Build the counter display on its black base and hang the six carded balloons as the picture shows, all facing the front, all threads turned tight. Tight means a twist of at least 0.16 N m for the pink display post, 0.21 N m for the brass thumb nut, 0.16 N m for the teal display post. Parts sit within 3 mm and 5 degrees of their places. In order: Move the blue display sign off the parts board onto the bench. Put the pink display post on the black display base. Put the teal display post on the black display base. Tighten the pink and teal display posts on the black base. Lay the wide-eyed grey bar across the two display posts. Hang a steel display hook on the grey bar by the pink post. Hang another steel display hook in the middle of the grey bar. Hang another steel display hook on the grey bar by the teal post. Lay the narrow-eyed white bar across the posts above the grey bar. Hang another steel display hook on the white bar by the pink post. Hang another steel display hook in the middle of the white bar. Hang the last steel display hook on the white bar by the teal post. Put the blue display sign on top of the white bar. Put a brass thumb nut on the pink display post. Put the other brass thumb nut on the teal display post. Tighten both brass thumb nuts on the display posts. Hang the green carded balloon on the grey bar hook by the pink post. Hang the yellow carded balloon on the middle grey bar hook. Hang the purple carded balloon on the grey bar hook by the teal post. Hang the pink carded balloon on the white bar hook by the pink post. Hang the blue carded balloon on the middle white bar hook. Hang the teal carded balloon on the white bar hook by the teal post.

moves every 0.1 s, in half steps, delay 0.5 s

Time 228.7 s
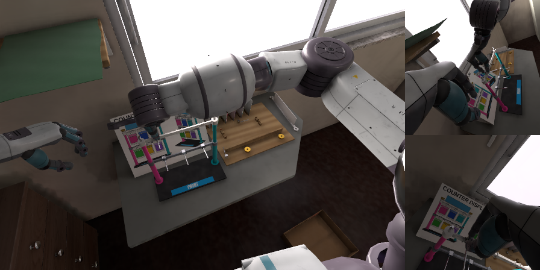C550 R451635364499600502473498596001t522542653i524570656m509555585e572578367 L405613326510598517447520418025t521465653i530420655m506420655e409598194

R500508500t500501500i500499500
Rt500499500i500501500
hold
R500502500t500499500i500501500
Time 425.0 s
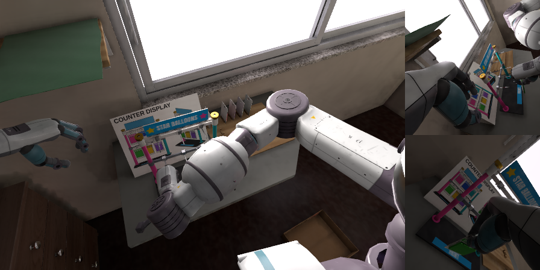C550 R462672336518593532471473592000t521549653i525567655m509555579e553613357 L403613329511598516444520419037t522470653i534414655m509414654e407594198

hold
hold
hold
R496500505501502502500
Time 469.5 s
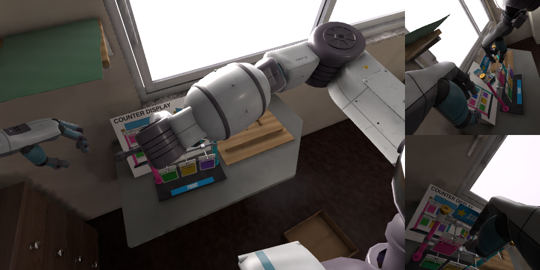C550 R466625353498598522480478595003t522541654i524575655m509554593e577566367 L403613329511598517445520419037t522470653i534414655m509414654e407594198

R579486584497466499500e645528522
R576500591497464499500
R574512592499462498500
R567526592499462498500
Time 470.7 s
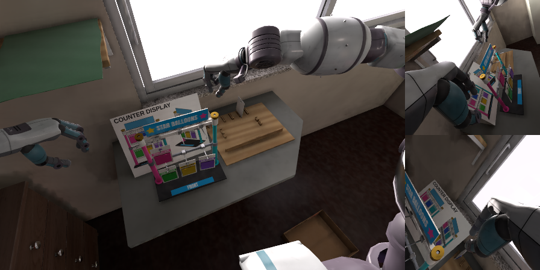C550 R506620402489598514420483557003t522541654i524575655m509554593e650581376 L403613329511598516445520419037t522470653i534414655m509414654e407595198

R494588577501462497500
R483590572501462497500
R474592568502460499500
R467592566503460498500e404568507
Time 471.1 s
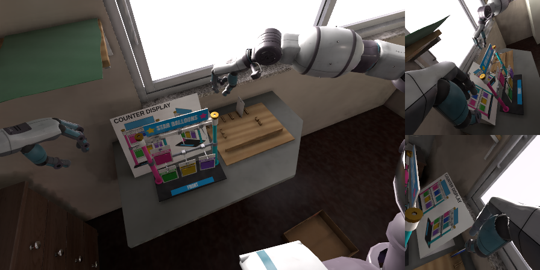C550 R511635420487599510407484532003t522541654i524575655m509554593e654593377 L403613329511598516445520419037t522470653i534414655m509414654e407595198

R459588561503462498500e384554503
R454582553503464498500e372540500
R449580546503468498500e360534493
R453566537505472497500
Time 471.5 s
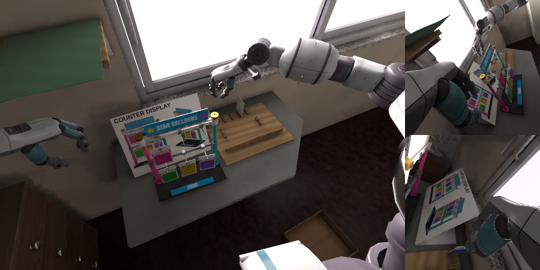C550 R508653435486599506401485506003t522541654i524575655m509554593e642610379 L403613329511598516444520419037t522470653i534414655m509414654e407595198

R460550530505478497500
R473530518503486498500
R487516509502492496500
R496504505
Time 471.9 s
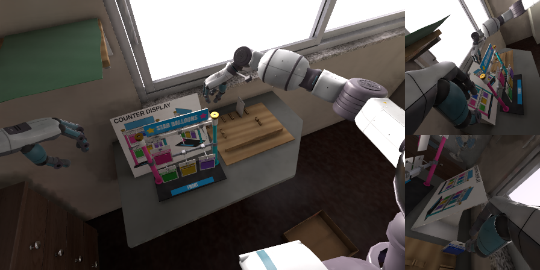C550 R499671446485599503403486480003t522541654i524575655m509554593e616620379 L403613329511598516444520419037t522470653i534414655m509414654e407595198

hold
R501500502
hold
R500500500
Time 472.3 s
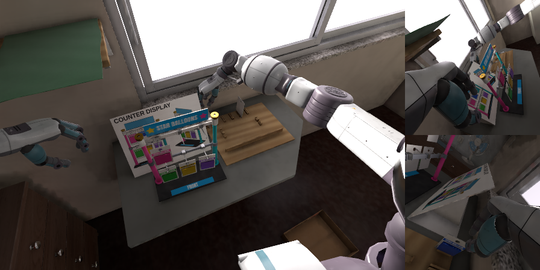C550 R493678450485599502406487468003t522541654i524575655m509554593e595621376 L403613329511598516445520419037t522470653i534414655m509414654e407595198

R500510500
R503524501
R503532501
R501528502498500501500
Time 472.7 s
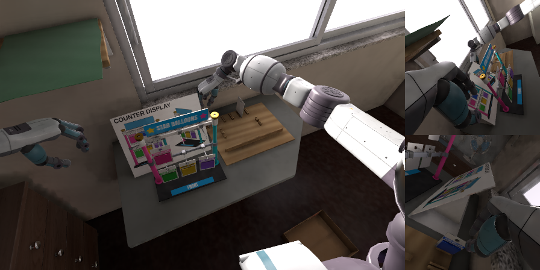C550 R493679450486599503406488468003t522541654i524575655m509554593e594620375 L403613329511598516445520419037t522470653i534414655m509414654e407595198

R498524501
R499522498
R500516500
hold
R500500500
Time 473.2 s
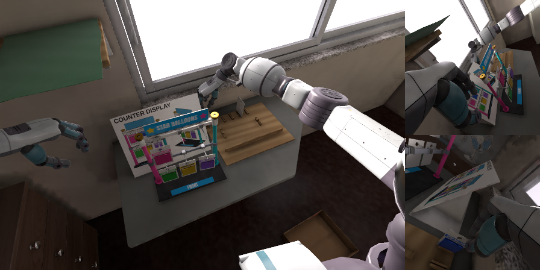C550 R493683450486599503406488468003t522541654i524575655m509554593e593623375 L403613329511598516445520419037t522470653i534414655m509414654e407595198

Rt499502500i500499500
Rt500505500i501496500
Rt500506499i501495500
Rt500506500i501495500
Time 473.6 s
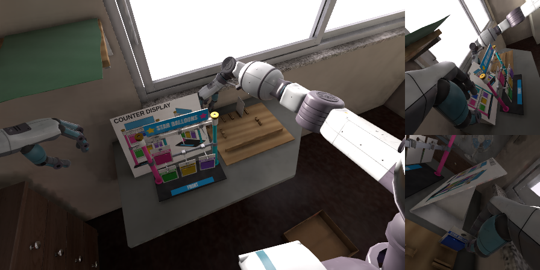C550 R493687451486599502406487468003t522541654i524575655m509554593e591624374 L403613329511598516445520419037t522470653i534414655m509414654e407595198

Rt499505500i500495500
Ri500495500
Rt500501500i500498500
Rt501504498i501496498m500500498
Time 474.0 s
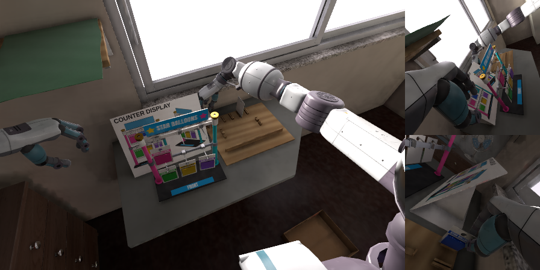C550 R493687450486599503406488468000t522544654i524573655m509554593e591624374 L403613329511598516445520419037t522470653i534414655m509414654e407595198

Rt501508497i501493497m500499496
R500492500
R500476500t501508497i501493497m500500496
R500466500m500500496
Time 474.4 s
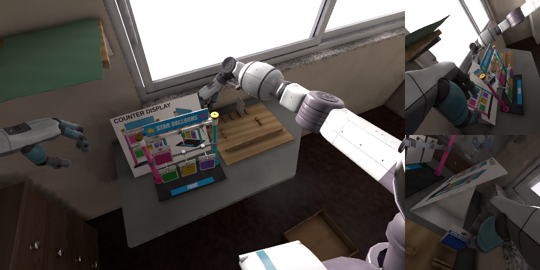C550 R493687450486599503406488468000t521549654i524568656m509554593e591624374 L403613329511598516445520419037t522470653i534414655m509414654e407595198

R500464500m500500496
R500476500t501507498m500500496
R500488500
Ri501492498m500500496
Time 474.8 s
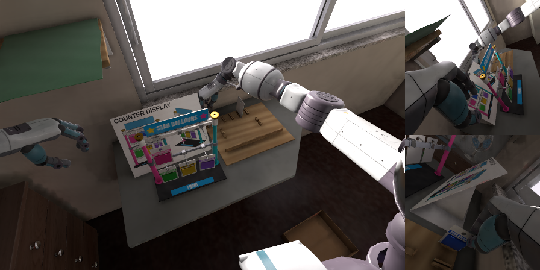C550 R493686450486599502406488468000t521550653i525568655m509553589e592624374 L403613329511598516445520419037t522470653i534414655m509414654e407595198

hold
Rm500500497
R508496490501504502500m500501498
R522492475501510502500e599510518
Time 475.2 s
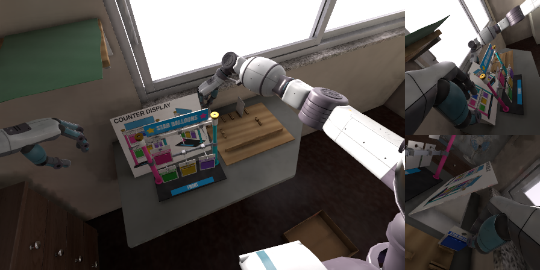C550 R493680450486599503406488468000t521550653i525568654m509554584e594622375 L403613329511598516445520419037t522470653i534414655m509414654e407595198

R538490460500518500500
R546484447499524503500m500501499
R550484438498526504500
R554478427498530504500e647488500
